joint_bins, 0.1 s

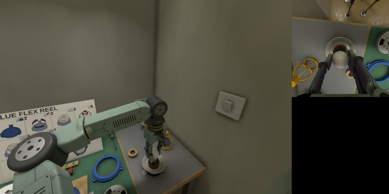R joints -11 103 74 113 71 99 80, 511 -316 98, 0 0 -100, 10 99 0, 42. Torso joints 618. Base. Camera 230 -56 534, 74 -56 -37, -60 -80 0

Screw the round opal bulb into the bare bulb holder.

127 131 130 128 126 125 174 82 129 128 128 128
